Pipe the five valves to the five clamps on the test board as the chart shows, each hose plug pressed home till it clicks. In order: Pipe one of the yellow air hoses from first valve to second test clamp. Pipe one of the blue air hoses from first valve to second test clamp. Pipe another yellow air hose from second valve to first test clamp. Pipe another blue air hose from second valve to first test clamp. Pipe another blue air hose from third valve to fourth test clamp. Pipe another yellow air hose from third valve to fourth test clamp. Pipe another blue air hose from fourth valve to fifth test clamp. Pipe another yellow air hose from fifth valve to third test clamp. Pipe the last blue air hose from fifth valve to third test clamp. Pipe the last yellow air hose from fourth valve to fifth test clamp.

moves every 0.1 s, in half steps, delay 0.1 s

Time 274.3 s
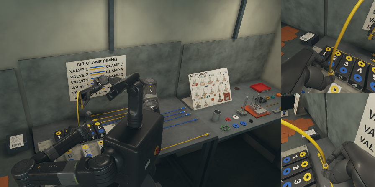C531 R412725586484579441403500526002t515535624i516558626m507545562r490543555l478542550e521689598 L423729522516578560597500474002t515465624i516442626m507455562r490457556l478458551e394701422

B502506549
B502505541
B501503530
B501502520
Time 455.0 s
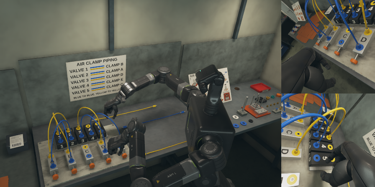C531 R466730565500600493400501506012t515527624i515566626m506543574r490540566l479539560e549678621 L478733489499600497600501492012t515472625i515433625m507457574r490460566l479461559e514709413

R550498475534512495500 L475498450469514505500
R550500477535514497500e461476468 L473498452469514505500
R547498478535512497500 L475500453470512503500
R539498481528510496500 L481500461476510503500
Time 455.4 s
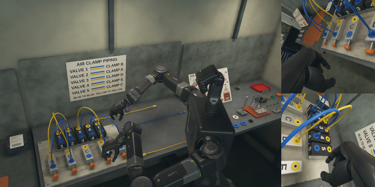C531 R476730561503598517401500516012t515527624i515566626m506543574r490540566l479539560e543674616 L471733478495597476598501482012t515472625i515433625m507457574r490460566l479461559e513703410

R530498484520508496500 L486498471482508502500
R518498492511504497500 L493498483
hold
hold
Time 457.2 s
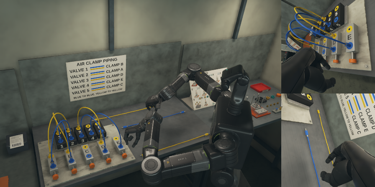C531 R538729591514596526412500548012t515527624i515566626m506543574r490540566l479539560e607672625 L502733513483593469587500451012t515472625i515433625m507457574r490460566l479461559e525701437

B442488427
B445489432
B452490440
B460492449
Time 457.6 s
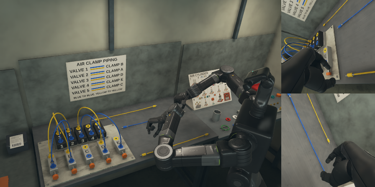C531 R587729604519596522425500566012t515527624i515566626m506543574r490540566l479539560e660672621 L534733535476593474574500433012t515472625i515433625m507457574r490460566l479461559e540701456

B468493459
L492502500 B477494470
B488497484
hold
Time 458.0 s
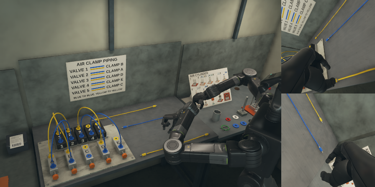C531 R616729605522596520434500575012t515527624i515566626m506543574r490540566l479539560e691672614 L554733544473593477565500424012t515472625i515433625m507457574r490460566l479461559e550701465

hold
hold
hold
hold
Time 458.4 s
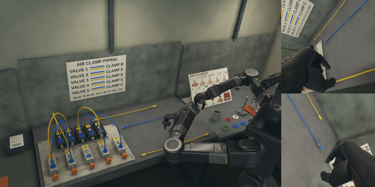C531 R616730606523595519434500575012t515527624i515566626m506543574r490540566l479539560e693672613 L554733545473594477564500423012t515472625i515433625m507457574r490460566l479461559e550701466

hold
hold
hold
hold
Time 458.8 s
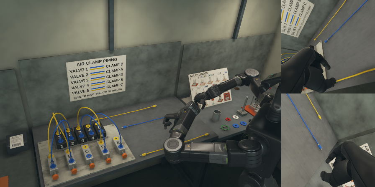C531 R617729606522596519434500576012t515527624i515566626m506543574r490540566l479539560e693672613 L555733545473594477564500423012t515472625i515433625m507457574r490460566l479461559e550701466

hold
R505502488504502496500 L491502492497502506500
R509508478508504488500 L481508485492506512500
R511516467513508482500 L468514476488508516500
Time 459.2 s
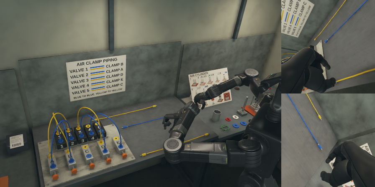C531 R617730605524595520435500576012t515527624i515566626m506543574r490540566l479539560e692672613 L554733544471593477564500423012t515472625i515433625m507457574r490460566l479461559e550701466

R513520458519510476500 L456518471484510521500
R514524454520510475500e412490475 L451520467483512525500
R514524454520510472500e408482468 L451522467483512525500
R516522458518512473500e409482461 L453522469483512525500
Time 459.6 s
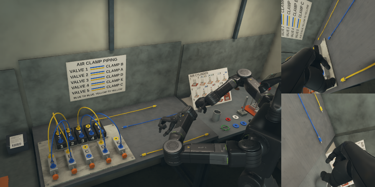C531 R620734598539587528440501580012t515527624i515566626m506543574r490540566l479539560e678671610 L545737539456585470558501419012t515472625i515433625m507457574r490460566l479461559e549700461

R517524457518512473500e410484457 L453522469483512525500
R519528455518510473500e409492448 L454524470483512525500
R519534458518510473500e412500445 L456528471484510524500e496504472
R522552458518510473500e412514440 L456546471486510522500e500510473
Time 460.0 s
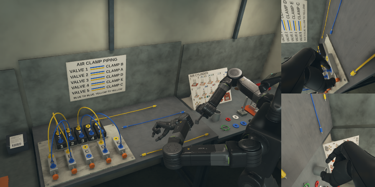C531 R624739589557574536447501585012t515527624i515566626m506543574r490540566l479539560e659668602 L534741533439571465551501414012t515472625i515433625m507457574r490460566l479461559e548699455

R522564461516510476500e422534443 L455552476490510520500e503508476
R522568466512508481500e442552456 L465560479491508516500e503520481
R517548478506506487500e464540471 L475540486494506513500
R512526489503504494500 L490520493
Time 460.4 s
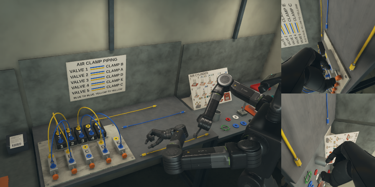C531 R629751582571558539453500588012t515527624i515566626m506543574r490540566l479539560e643674591 L524752528428559463545500411012t515472625i515433625m507457574r490460566l479461559e548702451

L500504497500502503500
hold
hold
hold
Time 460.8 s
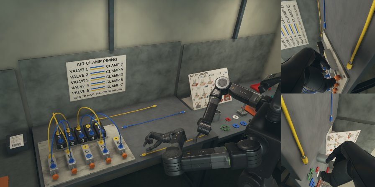C531 R630754580574556538454500589012t515527624i515566626m506543574r490540566l479539560e641677589 L522755527425556464543500410012t515472625i515433625m507457574r490460566l479461559e549703450

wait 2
R503498503 L503496503
hold
R504500501
hold
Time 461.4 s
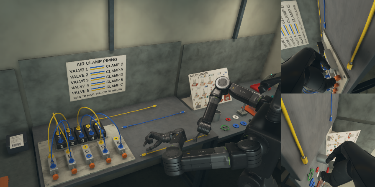C531 R630754580574556538454500589012t515527624i515566626m506543574r490540566l479539560e641677589 L522754527425556464543500410012t515472625i515433625m507457574r490460566l479461559e549703450

hold
hold
R499522501501502501500 L502520504
R497544503501504501500 L499544507501498501500
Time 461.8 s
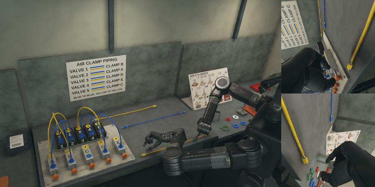C531 R630755580574556538454500589012t515527624i515566626m506543574r490540566l479539560e641677589 L522755527425556464543500410012t515472625i515433625m507457574r490460566l479461559e549703450

R496556502503506500500 L499558507
R499554501 L497554506503498503500
R500546500501502501500 L502546504
R503536500 L503538500
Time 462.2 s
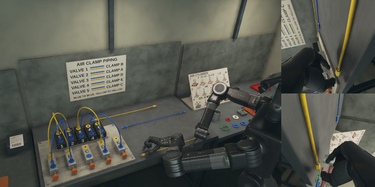C531 R629766581575555536457499590012t515527624i515566626m506543574r490540566l479539560e639686587 L522766529425556464545502411012t515472625i515433625m507457574r490460566l479461559e551709453

R503528500 L503528500
R503520500 L503520500
R501510499 L503510500
R503506500
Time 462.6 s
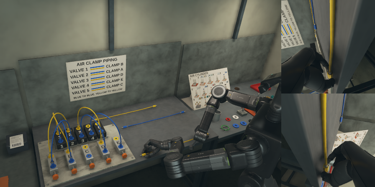C531 R629771581575555537457498590012t513528624i515566626m506543574r490540566l479539560e638690586 L522771529425555464545503411012t513472625i515433625m507457574r490460566l479461559e552713454

L501508499t503501500
Rt503499500 Lt504501500
hold
R501504501t502504501i501493500 L501506499t503495500i501504500
L501504499
R503502500t502505500i501493499
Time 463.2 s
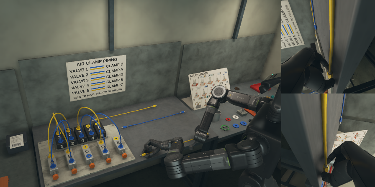C531 R629771581575555537457497590011t513528625i515565626m506543574r490540566l479539560e638691585 L522771529425555464545503411012t513472624i515434625m507457574r490460566l479461559e552713454

Rt502507499i501490499 L503502497t502494500i501505500
R504502498t502507499 L503502497i501505500
R504500498i501491499 Lt502495500i501506500
Rt501500500 Lt502494500i501508500
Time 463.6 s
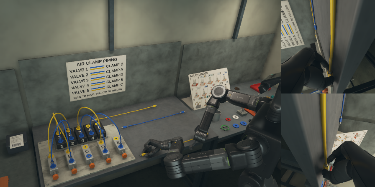C531 R629771581575555537457497590004t514534624i515562627m506543574r490540566l479539560e638690586 L522771529425555464544503410005t513466625i515435626m507457574r490460566l479461559e552713454

Rt502511496i503481493m500500499r500500498l500501498 Li501508500
Rt504524490i506470487m500500497r500500497l501500497 L501502496t502498499i501506498
Rt505533484i508464481l501500497 L501502496t503486495i503517494m500500498r500500499l500500499
Ri507466482m500500497r500500497l501501497 Lt504474489i505528487m500500497r500500497l500500498
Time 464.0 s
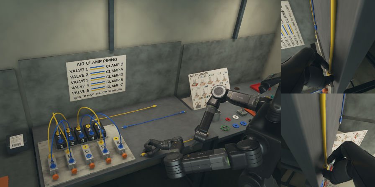C531 R629771581575555537457497590001t515535624i516558626m506544572r490540564l479539558e639690586 L522771529425556464544503410003t514465625i515438627m507457574r490460566l479461559e552713454

Ri507466482m500500497r500500497l501501497 Lt505466483i507535482l501500497
Rt504531485m500500497r500500497 Lm500500497r500500497l501499497
Rm500500497r500500497l500500498 Lt504469484m500500497r500500497
Lm500500497r500500497l501499498
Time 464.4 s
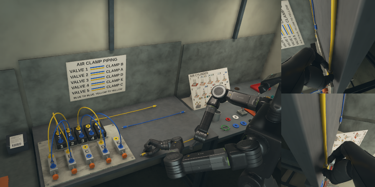C531 R629771581575555537457498590000t515536624i516559626m506544569r490540561l479540555e639690586 L521771529425556464545503411000t515462624i515439626m507456571r490460563l479461556e552713454

Rm500500497r500501497l500500498 Lm500500497r500500497l500500498
hold
R501498499 L503498497m500500497r500499497l500500498
R501486499496500499500m500500497r500501498l500501499 L503486497497500497500
R501470501494500500500 L503470497495498493500m500500497r500499498l500499498
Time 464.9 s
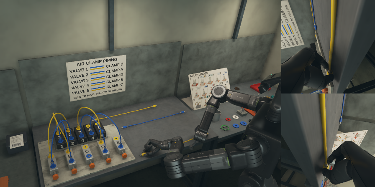C531 R629771581575555537457498590000t515536624i516558626m506544566r490541558l479540552e639690586 L522771529425556464545502410000t515462624i515439626m507456566r490460559l479460553e552713454

R496448510492498509500t502524490i505472487l500501499 L504446496501494490500t502476490i505528488m500500497r500499498
R491432519489494515500t501516494i503480492m500501498r499501499l500501499 L504428493506492484500t501484494i503520492l500499498
R484416526486492522500t501514495i503482493 L505414488513488477500t500486495i503518494m500499498l500499499
R479404532483490528500r499502499e562406545 L504402487517484472500t501484494i504519493r499499499e484450473
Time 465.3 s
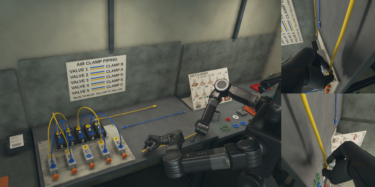C531 R627760583570563535455501589001t515535624i516558626m507545563r490542556l478542551e643682591 L522760528432563462548499412000t515463624i515440626m507456563r490459556l478459551e550708451

R475400534483488531500t501518494i504479492 L505400488518482471500t500485495i503517494e487452475
R472404534483488531500t501522491i504476490 L505402491518482471500t501481493i503520492r499498499e490454481
R468408536482490529500t501521492i503478491 L505406494520484472500t501483494i502519493
R467410537480490528500t501516495i500484494 L504410496521484473500t501484494i502517494r500499500
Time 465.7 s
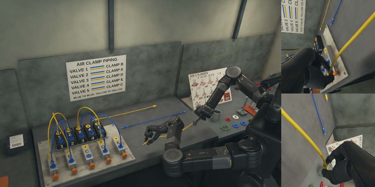C531 R620741590551580531447501585002t515534624i518557626m507545562r490543555l478542551e657663599 L523741525452580465558499419001t515464624i516440626m507455562r490457556l478458551e548698445

R465412536480488528500 L505414497521482473500
R462418533480488528500t502516495 L507418498521482473500
R461422532480488528500m500500501 L507420501523484475500
R461426532480488528500e563488513 L506426503524484476500
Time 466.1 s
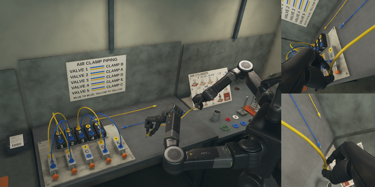C531 R612724597532592522440501580002t515534624i516558626m507545562r490543555l478542551e675655605 L525724525473593474568499426001t515464624i515440626m507455562r490457556l478458551e547692443

R458430529477488528500e554492511 L506430505526482477500e497476497
R455434529476488527500e543500509 L507434507526482477500
R455438529477488525500 L509436508526484477500
R455442527477490525500 L509442511526484477500
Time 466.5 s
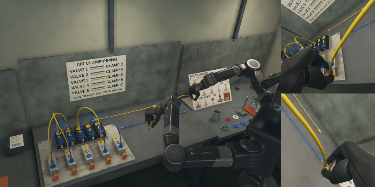C531 R601710604512599508433502574002t515534624i516558626m507545563r490543555l478542551e686653607 L527710527491599489576500435001t515464624i515440626m507455562r490457556l478458551e546688442

R453446525476490527500 L508444512529482480500
R452450524476488527500 L509450514527482481500
R452456524475488525500t501520492i504480492 L508454515529484483500
R452458521474488523500t501518493i503482493 L508458518529484483500
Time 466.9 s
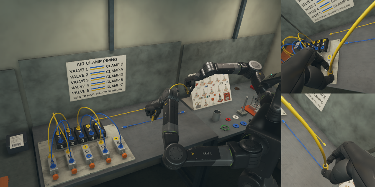C531 R590699608494599491427501568002t515534624i516558626m507545563r490543555l478542551e690656609 L529699531506599509583499445001t515464624i515440626m507455562r490457556l478458551e546686442

R452464521474488523500t501520492i503480492 L508464518530484484500
R449468518473488524500t501517494i501482493e482518502 L508468521532484483500
R450474517473490524500t501519493i504480492 L507474522532482485500
R451476515473490521500t501522491i504477490 L507478525532482485500
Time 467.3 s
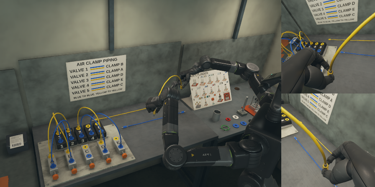C531 R579692612479594471421501562002t515535624i516558626m507545563r490543555l478542551e687660610 L531692536516594532589500455001t515464624i515440626m507455562r490457556l478458551e546687442

R453484514473490521500t502525489i504474488 L509484526530484487500
R451488513473490521500t502524490i502476489 L506486527532484488500
R460492512477490517500t503518493i501480492m500500499 L507490522526488491500e501512496
R472492507484492512500t503515495i502484494 L505494515519490493500
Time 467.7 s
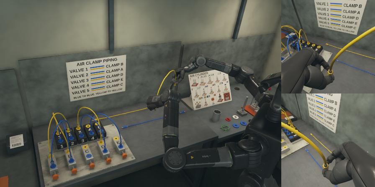C531 R568689615470583453417501555001t514535624i516558626m507545563r490543555l478542551e680666610 L532689543519583553594500466001t515464624i515440626m507455562r490457556l478458551e547691441

R487494502492498506500 L503496505511494497500
R499494499497500503500 L503496500
Rm500500501
L503498500t500484494
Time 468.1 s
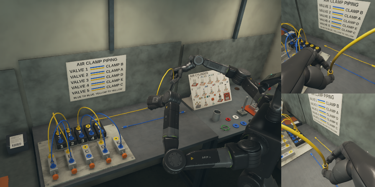C531 R565688615468579447415501553002t515534624i517558626m507545562r490543555l478542551e676670609 L532688544519578559595500469001t515464624i515440626m507455562r490457556l478458551e547692440

hold
hold
hold
hold
R503498497
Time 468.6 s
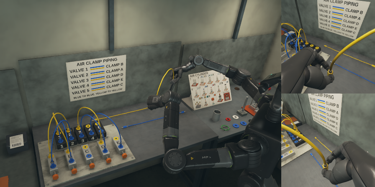C531 R565688615468579447415501553002t515534624i517558626m507545563r490543555l478542551e676670609 L532688545519578559595500469001t514464624i515440626m507455562r490457556l478458551e547692441

hold
L501500499
R501498499
Rt503517494
B502501501
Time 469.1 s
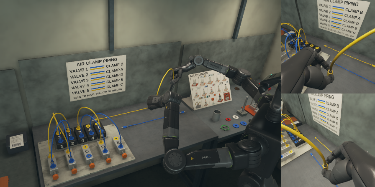C531 R565688615468579447415501553002t515534624i517558626m507545563r490543555l478542551e676670609 L532688545519578559595500469001t514464624i515440626m507455562r490457556l478458551e547692440

B508505504
B517511508
B526518511
B534523515
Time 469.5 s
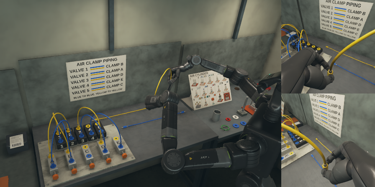C531 R559687615468578447414500552002t516534624i517558626m507545563r490543555l478542551e670670610 L527688543518579559596501471001t514464624i515440626m507455562r490457556l478458551e543693440

B540528518
L496500499 B545532521
B549535523
B553537524
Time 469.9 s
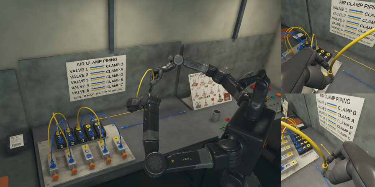C531 R528688610472579445412501547002t516534624i517558626m507545563r490543555l478542551e643670612 L500688537515578560597500476001t514464624i515440626m507455562r490457556l478458551e525693435

B555538525
B554537525
B553537525
B550535523
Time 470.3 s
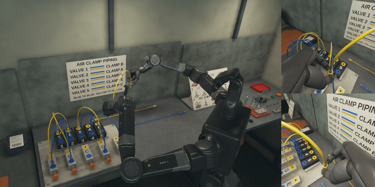C531 R490688601476579443408501540002t516534624i517558626m507545563r490543555l478542551e605670612 L468689526510578561599500484001t514464624i515440626m507455562r490457556l478458551e501692427

B546532521
B540528519
B533523515
B526518512
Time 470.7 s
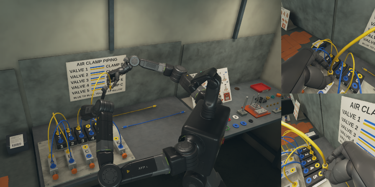C531 R460688591480579442406501534002t516534624i517558626m507545563r490543555l478542551e573670610 L442689515507578562599500490001t514464624i515440626m507455562r490457556l478458551e481692418

B518512508
B508505504
hold
hold
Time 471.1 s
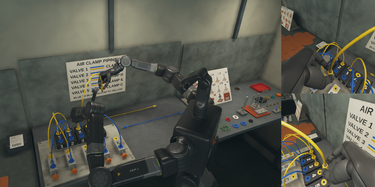C531 R450688588481579441405501532002t516534624i517558626m507545563r490543555l478542551e561670608 L434689512505578562600500492001t514464624i515440626m507455562r490457556l478458551e473692414

hold
hold
hold
hold
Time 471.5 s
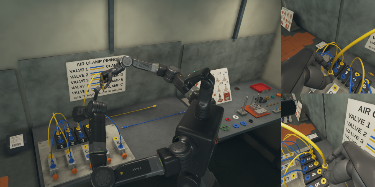C531 R451688589480579441405501532002t516534624i517558626m507545563r490543555l478542551e560670608 L435688512505579562600500492001t514464624i515440626m507455562r490457556l478458551e473692414

hold
hold
hold
Lt499484494
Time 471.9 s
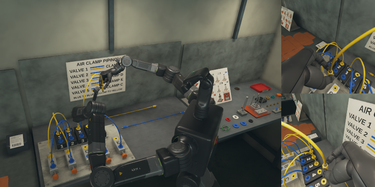C531 R451688588480579441405501532002t516534624i517558626m507545563r490543555l478542551e560670608 L435688512505578562600500492001t514464624i515440626m507455562r490457556l478458551e473692414

hold
hold
hold
hold
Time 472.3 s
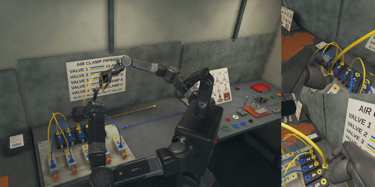C531 R451688588481579441405501532002t516534624i517558626m507545563r490543555l478542551e560670608 L435688512505578562600500492001t513463624i515440626m507455562r490457556l478458551e473692414

hold
hold
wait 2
R503514500 L501518501
R501534501 L501542501t502484494
